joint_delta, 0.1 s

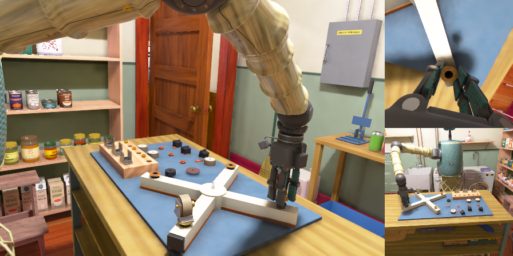R joints 116 48 36 85 -67 -60 -68, 810 -471 95, -1 1 -100, 100 0 -1, 33. Torso joints 742. Base. Camera 205 -921 449, 54 81 -25, 84 -54 5

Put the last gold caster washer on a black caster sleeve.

R497499498496499503497467 B500500500
